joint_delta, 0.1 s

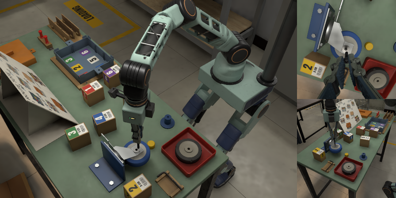R joints 22 47 63 65 -40 89 -95, 602 99 174, 0 1 -100, -79 -61 0, 10. Torso joints 272. Base. Camera 943 583 1025, -41 -52 -75, -79 61 1

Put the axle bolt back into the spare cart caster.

R502500498502496495498490 B500500500
